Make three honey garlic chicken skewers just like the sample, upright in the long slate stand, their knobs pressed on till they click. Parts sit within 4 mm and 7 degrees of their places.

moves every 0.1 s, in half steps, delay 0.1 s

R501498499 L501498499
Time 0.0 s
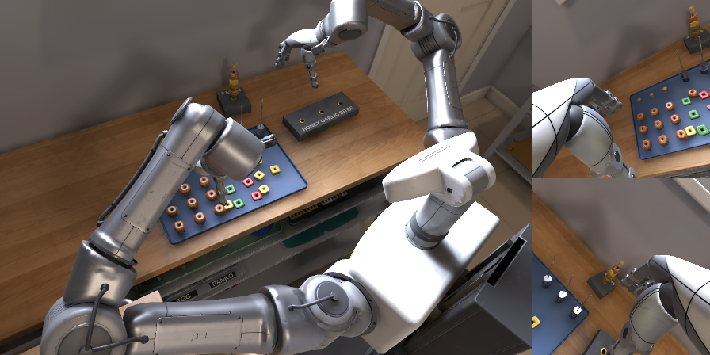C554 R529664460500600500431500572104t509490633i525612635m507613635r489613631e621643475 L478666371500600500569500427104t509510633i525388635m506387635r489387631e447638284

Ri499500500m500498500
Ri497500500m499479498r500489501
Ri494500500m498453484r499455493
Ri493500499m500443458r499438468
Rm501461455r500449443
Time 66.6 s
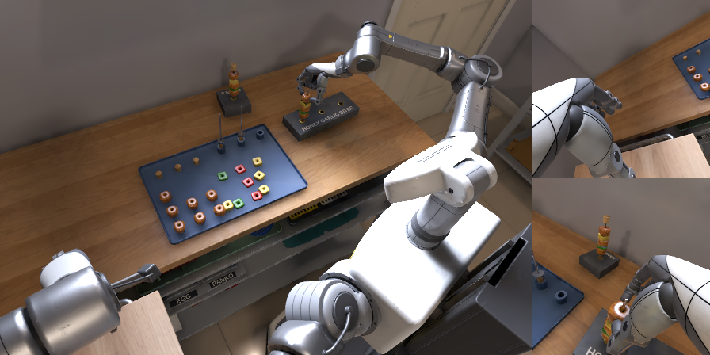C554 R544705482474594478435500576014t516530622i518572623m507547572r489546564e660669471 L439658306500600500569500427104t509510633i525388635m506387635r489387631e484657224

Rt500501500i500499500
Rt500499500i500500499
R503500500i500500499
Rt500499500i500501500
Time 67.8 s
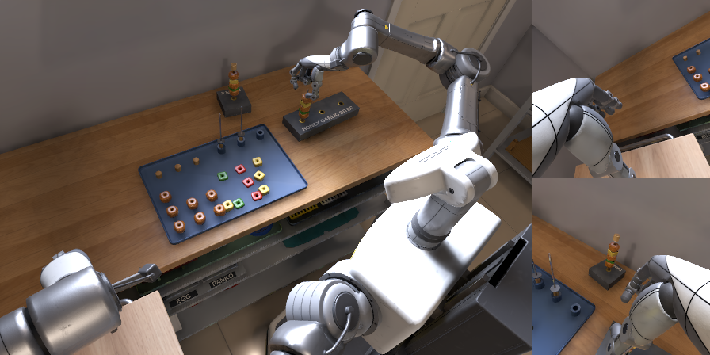C554 R536694473475595479435500576020t516525622i518576623m507547578r489544569e651667475 L439658306500600500569500428104t509510633i525388635m506387635r489387631e484657224

R430526423504500496500r500500502
R433528423504500496500r500500501
R435528424504500496500
R433528426504500496500
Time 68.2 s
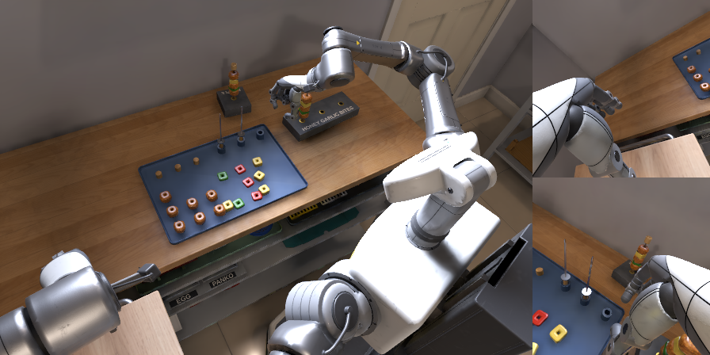C554 R519700454479596482435500576020t516525622i517576624m507547580r489544571e623670480 L439658306500600500569500428104t509510633i525388635m506387635r489387631e484657224

R432528424504500496500
R430528426504500496500
R430528428504500496500
R428532435504500496500
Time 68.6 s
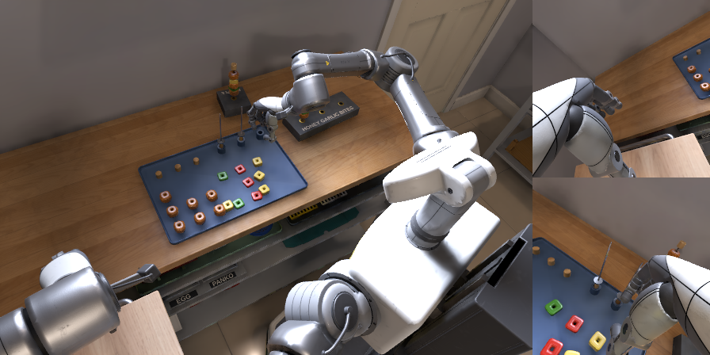C554 R505706440482597485435500576020t516525622i517576624m507547580r489543571e604672479 L438658306500600500569500428104t509510633i525388635m506387635r489387631e484657224

R422534444504500496500
R416534457504500496500
R411536473503500497500
R410536495503500497500
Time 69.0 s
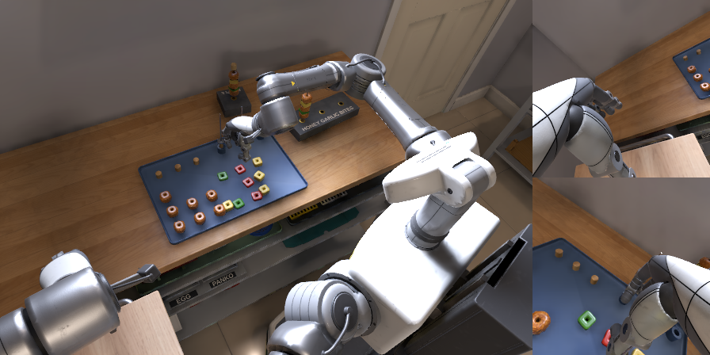C554 R487714429487598488435500576020t516525622i517576624m507547580r489543571e580674472 L438658306500600500569500428104t509510633i525388635m506387635r489387631e484657224

R409536515503500497500
R418532534
R428528546503500500500
R447520548
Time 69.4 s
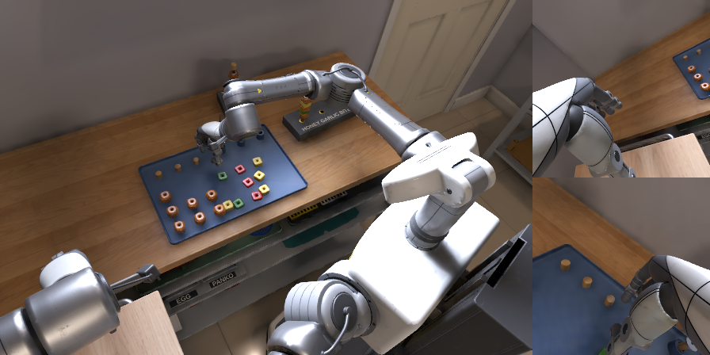C554 R468722433490599490435501576020t516525622i517576624m507547580r489543571e566677465 L438658306500600500569500427104t509510633i525388635m506387635r489387631e484657224

R464512541
R480506526e490516492
R491502517
R498500510501500501500
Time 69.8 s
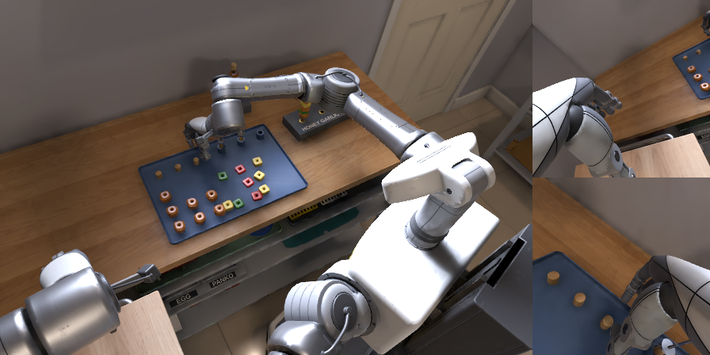C554 R460725440490599490435501576020t516525622i517576624m507547580r489543571e562679462 L438658306500600500569500428104t509510633i525388635m506387635r489387631e484657224

hold
hold
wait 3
R504498502
hold
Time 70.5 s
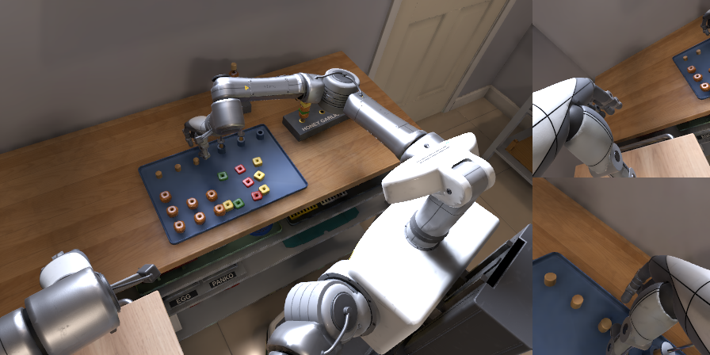C554 R460725441489599491435500576020t516525622i517576624m507547580r489543571e562679462 L438658306500600500569500428104t509510633i525388635m506387635r489387631e484657224

hold
hold
R503516494t501504500i501496500
R503536492t500502499i500498499
R502546490t501505499i501495498m500500498r500500498
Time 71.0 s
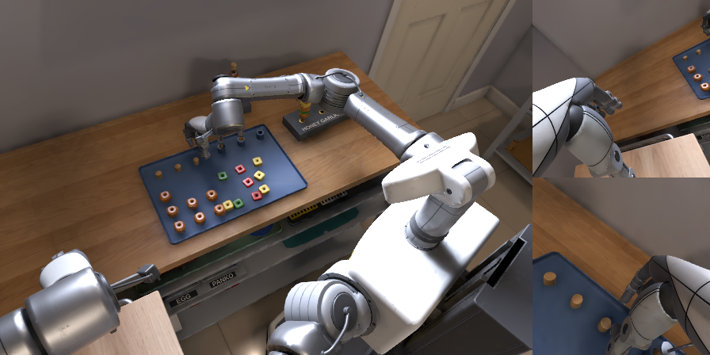C554 R460726440489599491435500576019t516526622i517575624m507547580r489543571e562680462 L438658306500600500569500427104t509510633i525388635m506387635r489387631e484657224

R500544492t500502500i500497500m499500500r500500501
R500530494t500501500i500499500r500500501
R501516499t500503500i500497500m500500498r500500498
Rt500500501i500499500m500500501r499500500
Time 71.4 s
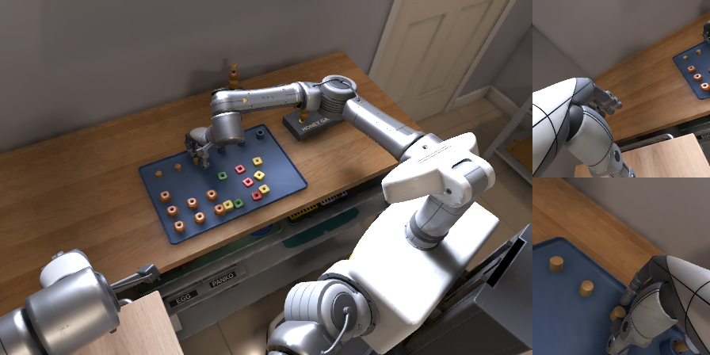C554 R460735439489599491435500576013t516530622i518571623m506547579r489543571e562685461 L438658306500600500569500427104t509510633i525388635m506387635r489387631e484657224

R503500500t500503499i500497499m501500500r500500499
Rt500499500i500501500m500500502r500500502
hold
Rt500501501i500500501r500500501
Rt500504501i500496501
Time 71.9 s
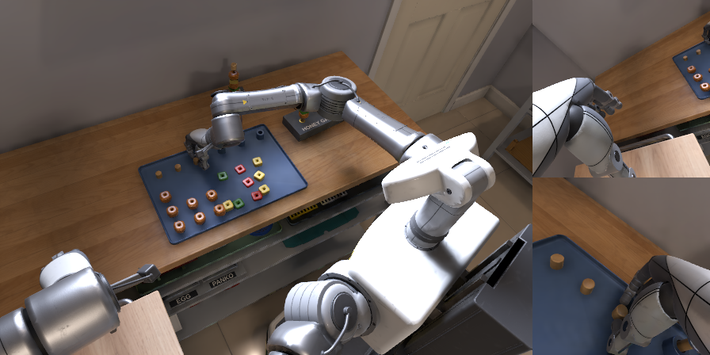C554 R460736439489599491435500576012t516531622i518571623m507547580r489543572e562685461 L438658306500600500569500427104t509510633i525388635m506387635r489387631e484657224

Rt501505500
Rt501506500i501495500
Rt501506500i501494500
Rt500501500i500498499
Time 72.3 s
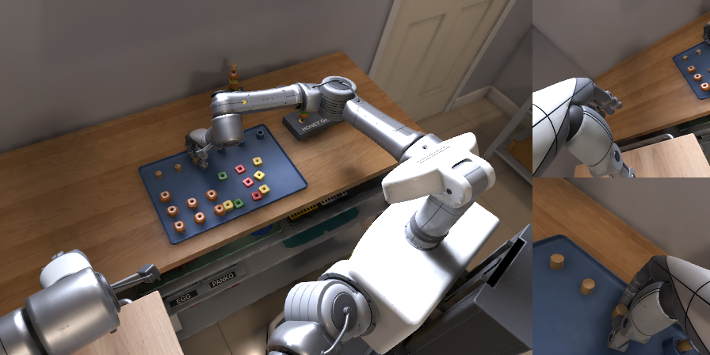C554 R460736439489599491435500576005t517536623i519567625m507547580r489543572e562685461 L438658306500600500569500427104t509510633i525388635m506387635r489387631e484657224

Rt500503498i500495497m500500499r500500498
Rt501506497i501493496m500500496r500500497
R503494500i501494497r500500497
R503478500i501494498m500500497r500500497
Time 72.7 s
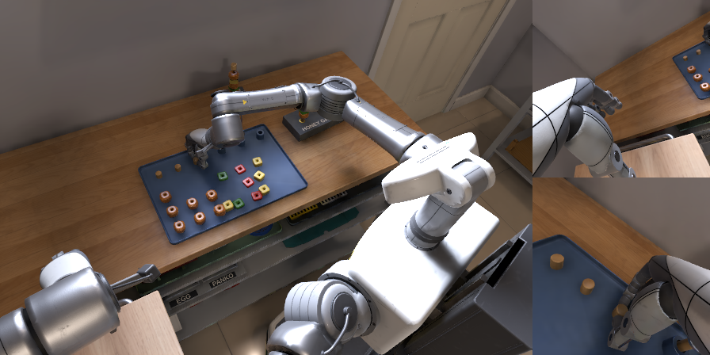C554 R460736439489599491435500576004t517536622i518565623m507547577r489543569e562685461 L438658306500600500569500427104t509510633i525388635m506387635r489387631e484657224

R504456499m500500497r500500497
R509438495m500500497r500500497
R515426489m500500497r500501497
R528420480m500500497r500501497e505464506
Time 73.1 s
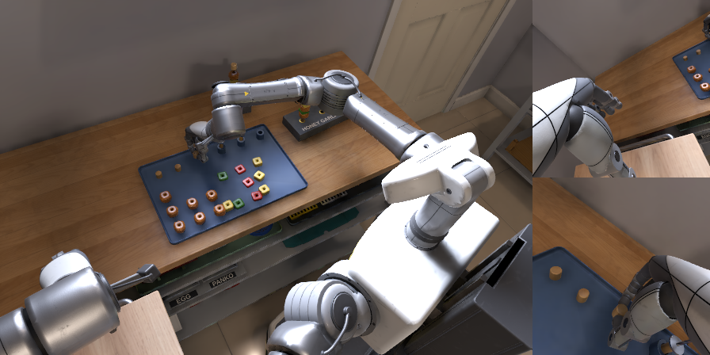C554 R461724438489599491435500576004t517536622i518565624m507547573r489544565e562678462 L438658306500600500569500427104t509510633i525388635m506387635r489387631e484657224

R541416474
R558416475m500500497r500501497
R570420482
R579428498
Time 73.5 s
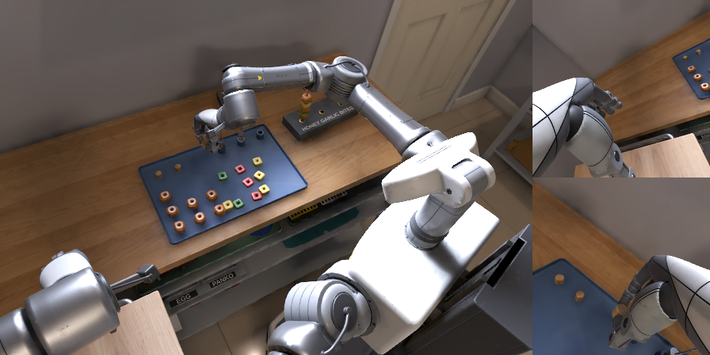C554 R471709433489599491435499576004t517536622i518565624m507547570r489545562e565671464 L438658306500600500569500427104t509510633i525388635m506387635r489387631e484657224

R587438516m500501498r500501499
R589450533
R591460544e582488534
R592472554e593500535
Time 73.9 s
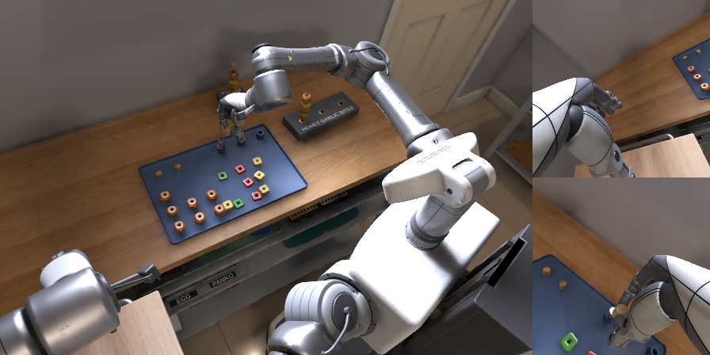C554 R488697438488599491435499576004t517536622i518565624m507548568r489546560e579664471 L439658306500600500569500427104t509510633i525388635m506387635r489387631e484657224

R590480561
R587486567
R586490571
R586492571
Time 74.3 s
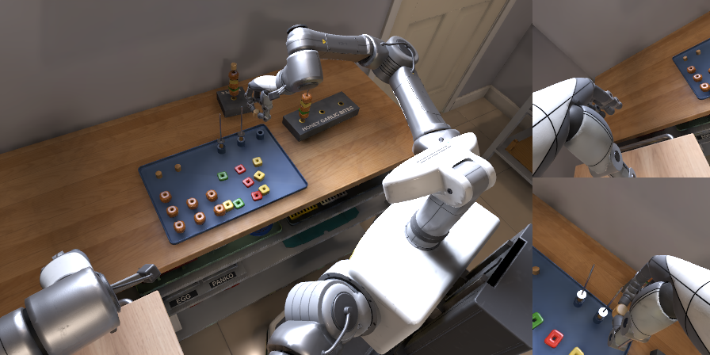C554 R507693451489599491435499576004t517536622i518565624m507548567r489546560e600663478 L439658306500600500569500427104t509510633i525388635m506387635r489387631e484657224

R584492569
R583492571
R583492571
R581492569
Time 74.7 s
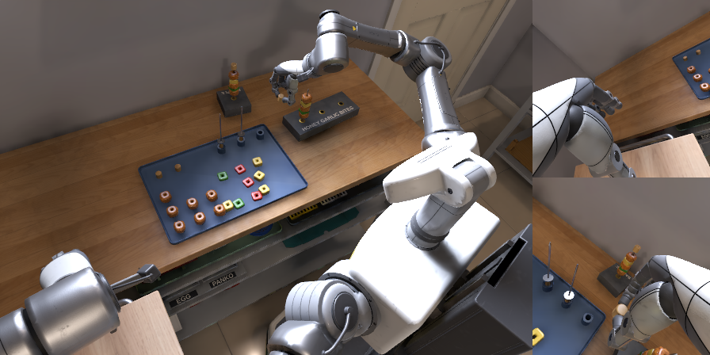C554 R524691467489599491435500576004t517536622i518565624m507548567r489546560e624663480 L439658306500600500569500427104t509510633i525388635m506387635r489387631e484657224

R580492568
R572492559
R558494547
R541496533
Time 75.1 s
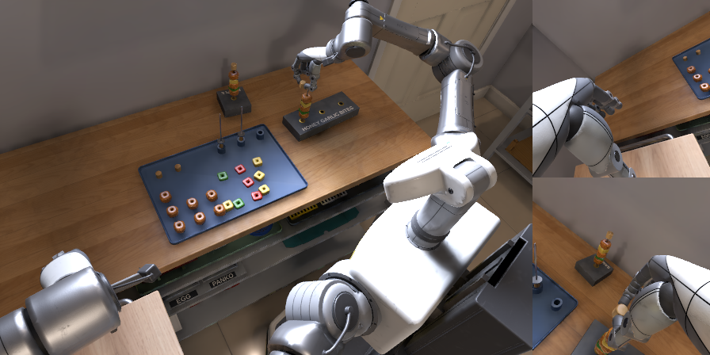C554 R540690481489599491435500576004t517536622i518565624m507548567r489546560e645662476 L439658306500600500569500427104t509510633i525388635m506387635r489387631e484657224

R526498520
R515498511
R508498506
hold
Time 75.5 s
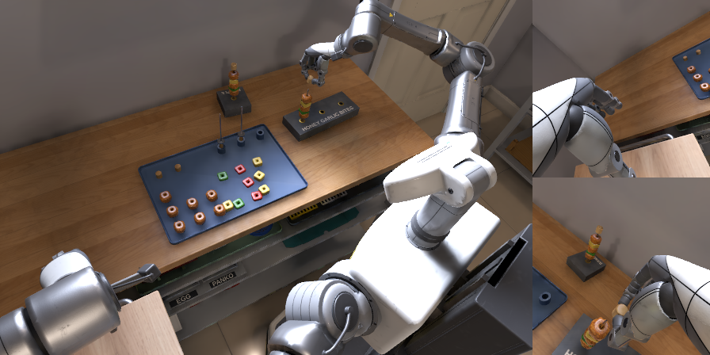C554 R545689485489599491435500576004t517536622i518565624m507548567r489546560e651661474 L439658306500600500569500428104t509510633i525388635m506387635r489387631e484657224

hold
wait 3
R500500497
hold
hold
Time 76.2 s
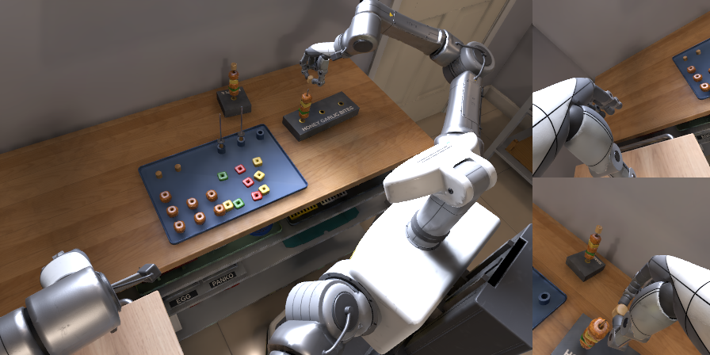C554 R545690485489599491435500576004t517536622i518565624m507548567r489546560e651661474 L439658306500600500569500427104t509510633i525388635m506387635r489387631e484657224

hold
R502504493
R501508489
R499510487503500500500
R499510487
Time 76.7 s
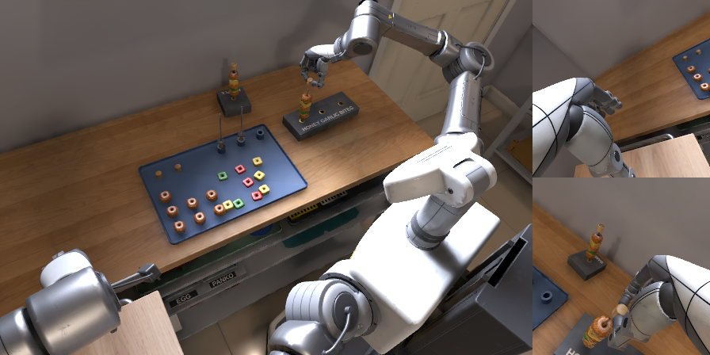C554 R545691484489599491435500576004t517536622i518565624m507548567r489546560e651661474 L439658306500600500569500427104t509510633i525388635m506387635r489387631e484657224

R500510492
R502508496
R501508499
R501510499
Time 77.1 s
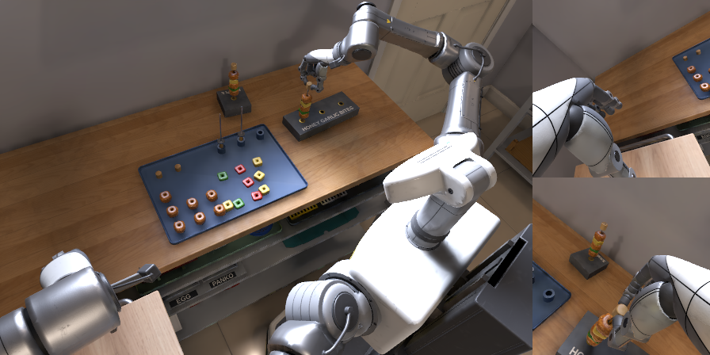C554 R544693482489599492435499576004t517536622i518565624m507548567r489546560e651662474 L439658306500600500569500427104t509510633i525388635m506387635r489387631e484657224

R501512499
R503512500
R503508500
R503506500
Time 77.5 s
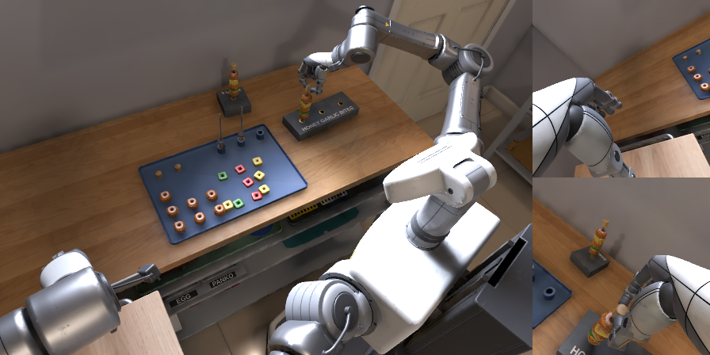C554 R544696482489599492435499576004t517536622i518565624m507548567r489546560e652663474 L439658306500600500569500427104t509510633i525388635m506387635r489387631e484657224

hold
hold
hold
Rt500503499i500497499
Rt500501500i500499500
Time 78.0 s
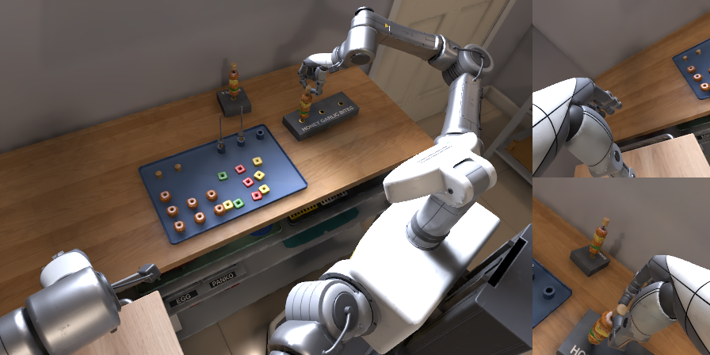C554 R544697482489599492435499576004t517536622i518565624m507548567r489546560e652663474 L439658306500600500569500427104t509510633i525388635m506387635r489387631e484657224

Rt500499500i500501500
hold
Rt500499500i500501500
Rt500499500i500501500
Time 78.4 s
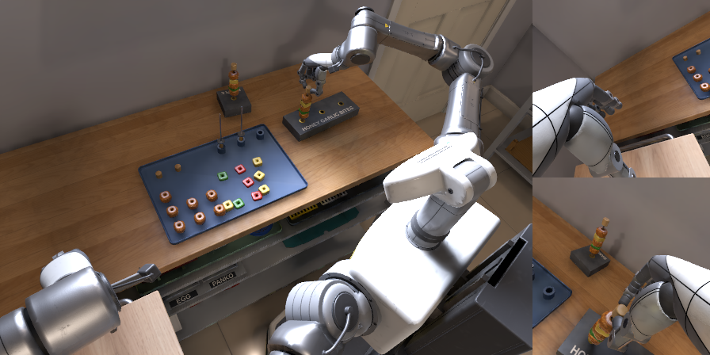C554 R544697482489599492435499576006t517535622i518567624m507548567r489546560e652663474 L439658306500600500569500427104t509510633i525388635m506387635r489387631e484657224

Rt499495500i499504500
Rt499496500
Rm500499505r500498504
Rm500498507r500497507
R501492499m500498508r500498507
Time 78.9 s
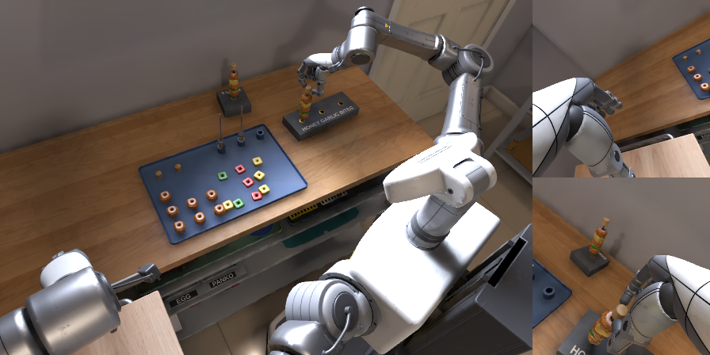C554 R544697482489599492435499576012t516530622i518571624m507547569r489546561e652663474 L439658306500600500569500427104t509510633i525388635m506387635r489387631e484657224

R501482499m500500507r500500506
R503474497m500501505r500500504
R504472499
R503478500
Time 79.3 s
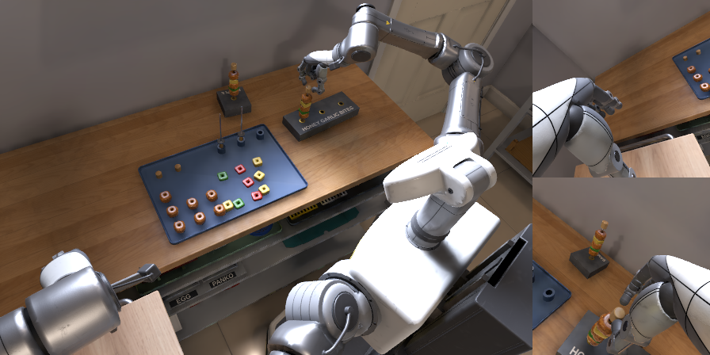C554 R544694482489599492435499576012t516530622i518571624m507546579r489544570e651662474 L439658306500600500569500427104t509510633i525388635m506387635r489387631e484657224

R503488500500500497500
Rm500500501
hold
Rr500500501
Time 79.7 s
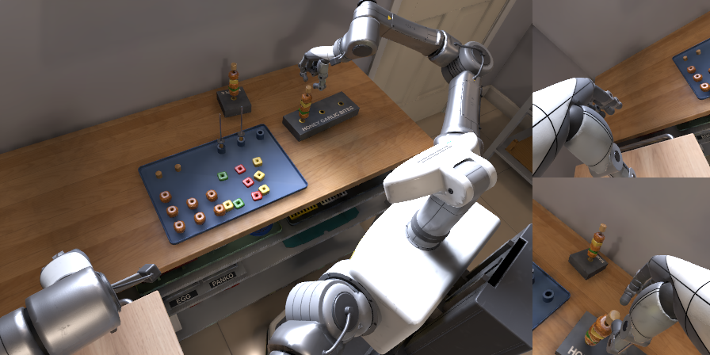C554 R545691482491599492435500576012t516530622i518571624m507547580r489543571e651661474 L439658306500600500569500428104t509510633i525388635m506387635r489387631e484657224

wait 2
R503500500t501504500i501495499
R503502500t501505500i501494499
R501502499t501505500i501494500
R501502499t501505500i501495500
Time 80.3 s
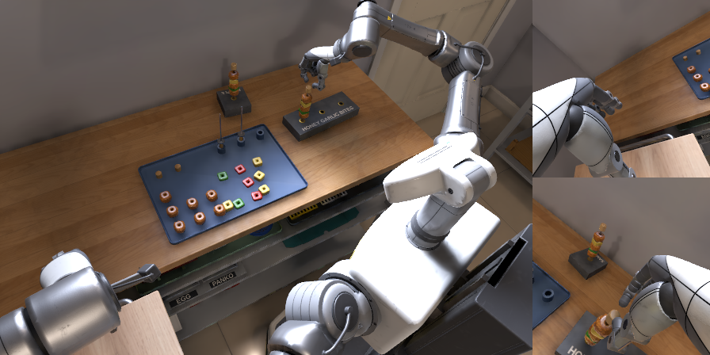C554 R545691482491599492435500576006t517534622i518567624m507546580r489543572e651661474 L439658306500600500569500427104t509510633i525388635m506387635r489387631e484657224

R501502499t501505500i501495500
Rt501505500i500495500
R503502500t501505500i500495500
Rt501505500i500495500
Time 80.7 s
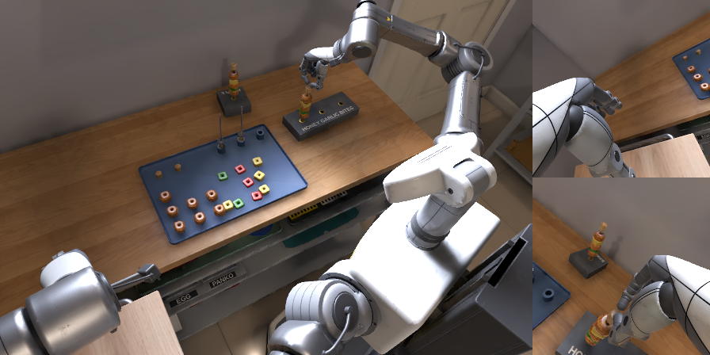C554 R545692482491599492435500576000t518540622i519561624m507546580r489543572e651662474 L439658306500600500569500427104t509510633i525388635m506387635r489387631e484657224

R501502499t501505500i501495500
Rt501504499i501496498r500500499
R501502499t502516493i503484491m500501498r500500497
R504504499t501512495i502488493m500500496r500500497
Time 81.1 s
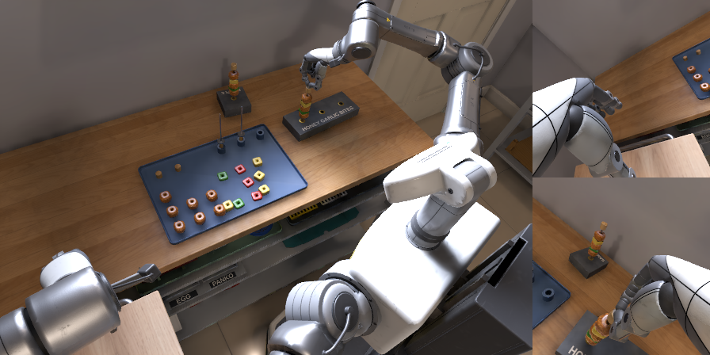C554 R545692482491599492435500576000t519544622i520557624m507547580r489543571e651662474 L439658306500600500569500427104t509510633i525388635m506387635r489387631e484657224

R504508499t500505499i500495498r500500497
R504514502t500501499i500498499m500500497r500500497
R504520502m500500497r500500497
R504526502t503515493i503487492m500500497r500501497
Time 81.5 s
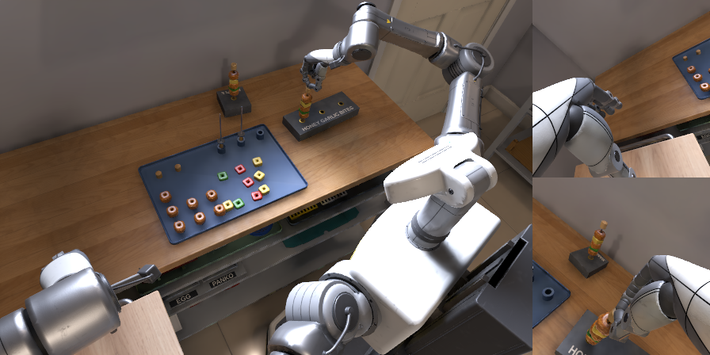C554 R545694482490599493435499576000t519544621i520555622m507547575r489543566e652662474 L439658306500600500569500427104t509510633i525388635m506387635r489387631e484657224

R504528502t506528485i506476482m500500497
R506528503t508535479i508470475m500500497r500501498
Rm500500497r500501497
R503524503t505535481i507470477m500500497
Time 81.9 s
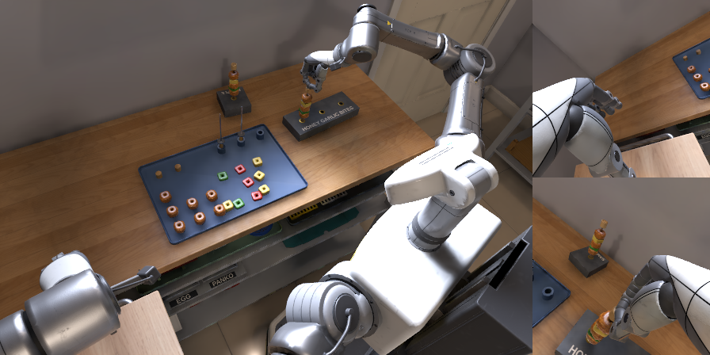C554 R545694482490599493435499576000t519545619i520554620m507547572r489545564e652663474 L439658305500600500569500427104t509510633i525388635m506387635r489387631e484657224

R500510500t499497503i499502503m499500509r500499508
R501498499t499499503i499500503
R501496499t500500502r500499507
Rt500502501
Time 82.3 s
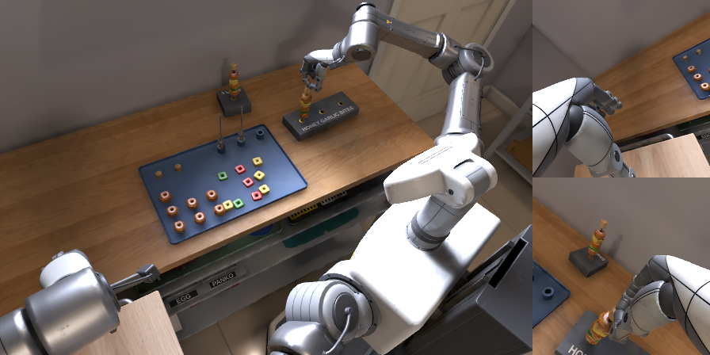C554 R545694483490599492435500576000t519543622i520555623m507547579r489544570e651662474 L438658306500600500569500427104t509510633i525388635m506387635r489387631e484657224

Rt501511496i502490495m500500499r500500499
Rt503525487i505477484m500500497r500500497
Rt505536476i508468471m500500496r500500497
Rt505535477i508469472r500500497
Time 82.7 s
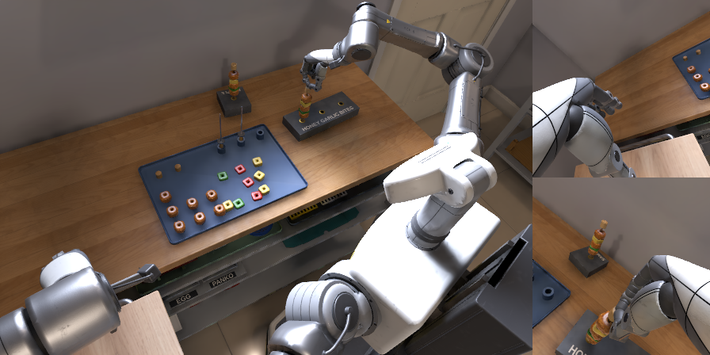C554 R545694482491599492435500576000t519545622i520555623m507547577r489544569e651662474 L439658306500600500569500427104t509510633i525388635m506387635r489387631e484657224

R501494499t504529482i507474478r500500499
R501484499t500510493i502492492m500500502r500500501
R501478499t497488500i498514501r500500504
R501476499t497482501i497521502m500500503r500500504
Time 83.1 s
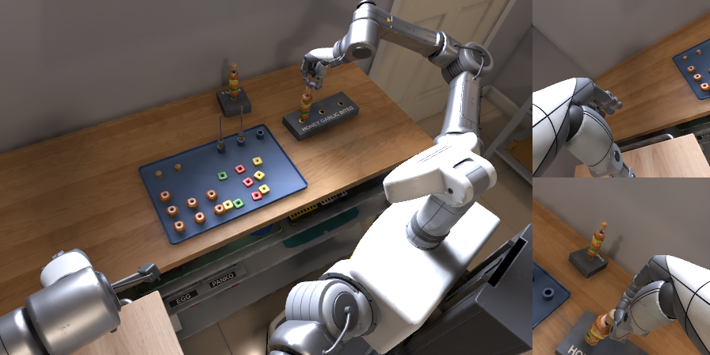C554 R545692482491599492435500576000t519544620i520555621m507547577r489544568e651662474 L439658306500600500569500427104t509510633i525388635m506387635r489387631e484657224

R490484495499500501500m500500502
R474496489497500503500m500500502
R453520483494500505500
R433546477494500508500
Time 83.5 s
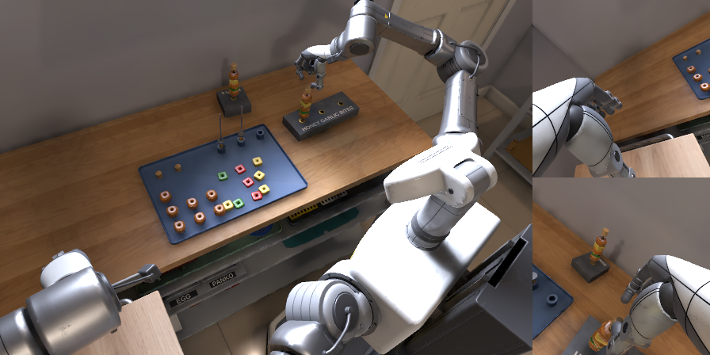C554 R541690481489599490435500576017t516527622i517575623m507547580r489544571e648662475 L439658306500600500569500428104t509510633i525388635m506387635r489387631e484657224

R424564472494500508500
R421568469492500510500
R421570469494500511500
R422570470494500511500
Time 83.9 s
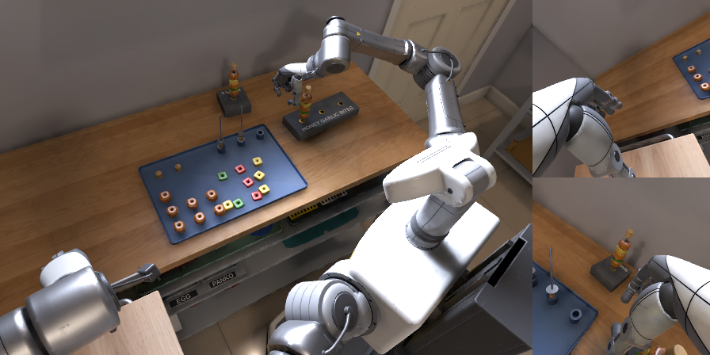C554 R523703475484597485435501576018t516527622i517575623m507547580r489544571e634670479 L438658306500600500569500428104t509510633i525388635m506387635r489387631e484657224

R424570472494500511500
R426568472494500511500
R436558474494500508500
R450546480495500507500
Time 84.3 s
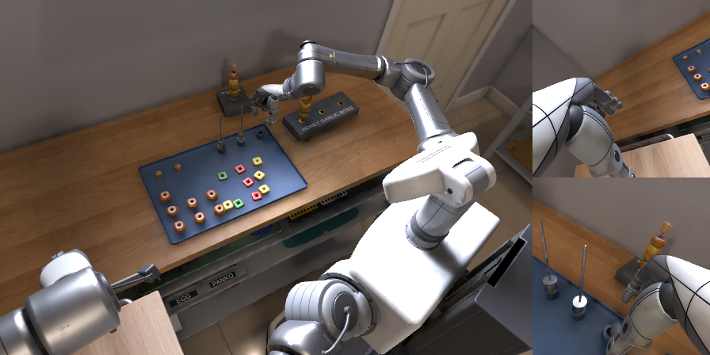C554 R506718468477595480435501576018t516527622i517575623m507547580r489544571e620682480 L438658306500600500569500427104t509510633i525388635m506387635r489387631e484657224

R467530487497500506500
R483516493498502504500
R493506498
R499502499500500503500
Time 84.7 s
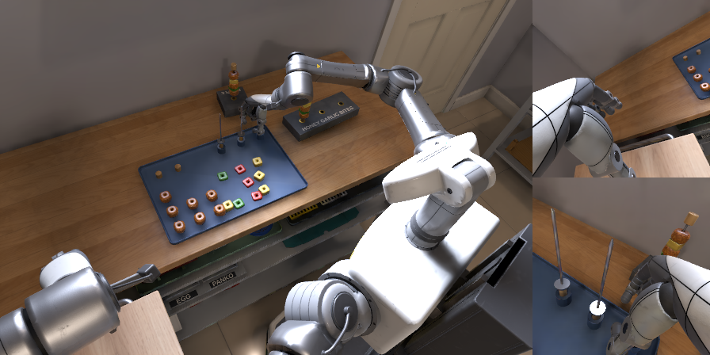C554 R499724466475594478436501576018t516527622i517575623m507547580r489544571e613687480 L438658306500600500569500427104t509510633i525388635m506387635r489387631e484657224

hold
hold
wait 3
R504498502
hold
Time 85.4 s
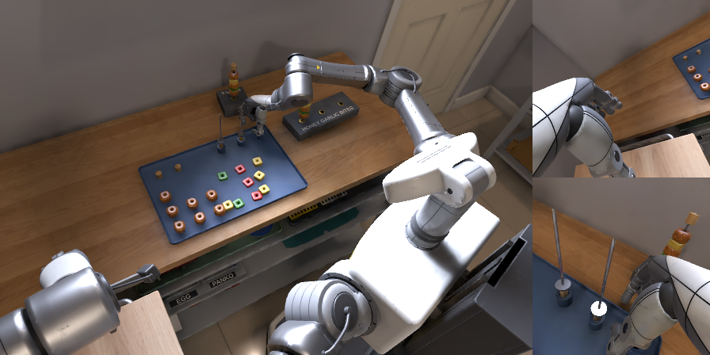C554 R499725465474594478435500576018t516527622i517575623m507547580r489544571e613688479 L438658306500600500569500428104t509510633i525388635m506387635r489387631e484657224

hold
R501500499
R495512491t500504500i500496500
R487524485t501505500i501495500
R481526479i501495500
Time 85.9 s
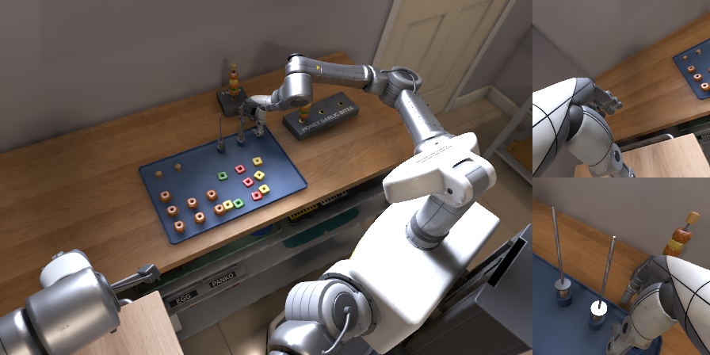C554 R499726465474594478435500576017t516528622i517574623m507547580r489544571e613688479 L439658306500600500569500427104t509510633i525388635m506387635r489387631e484657224

R477518478t500504500i500496499
R484508482t501514496i502486494m500500498r500500497
R491502490t500501500i500498500m500500501r500499500
Ri499503502m500500501r500500501
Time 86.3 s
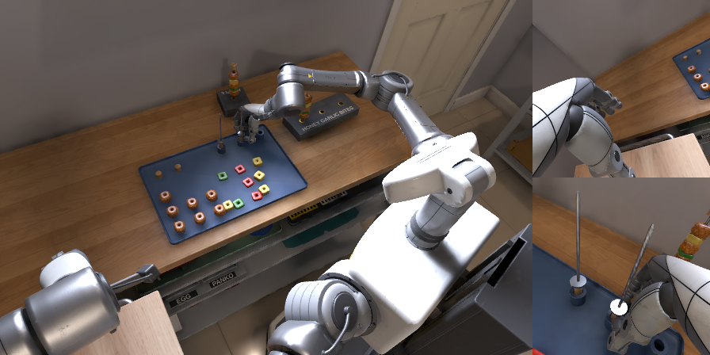C554 R494730461474594478435500576004t517536621i519566622m507547579r489544571e608691478 L438658306500600500569500428104t509510633i525388635m506387635r489387631e484657224

Rt499493502i499507503
Rt499497501i499503501
Rt500499500i500501500
hold
